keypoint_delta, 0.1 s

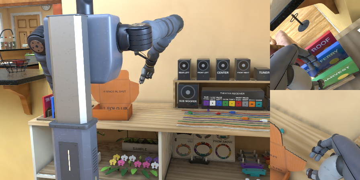R 34 261 1825, -37 93 5, 13 0 99, 23, tips 15 27 125, 24 65 125, 6 66 125, -10 40 66, -21 39 60. L -443 296 1791, 0 100 0, 97 0 -24, 29, tips 15 -25 125, 23 -69 125, 6 -69 125, -10 -40 66, -21 -39 60. Base. Camera 479, 0 17 99, 100 3 0

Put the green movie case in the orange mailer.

R500500500500500495501500504t500500500i500500500m500500500r500500500l500500500 L500503500496499502504499500t500498500i500502500m500502500r500500500l500500500 B500500500
